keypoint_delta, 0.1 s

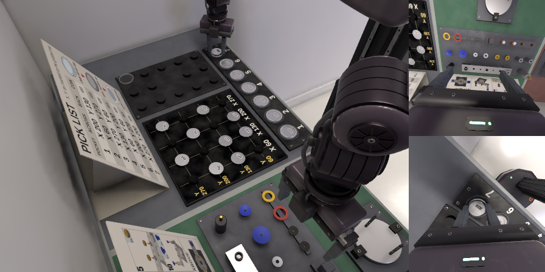R 31 712 968, 0 100 0, 95 0 -30, 39. L 160 506 211, 0 100 0, 47 0 -88, 110. Base. Camera 742, -2 79 62, 100 2 0

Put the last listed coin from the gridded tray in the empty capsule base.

R501502500486499505514499496 L500500500500500500500500500 B500500500
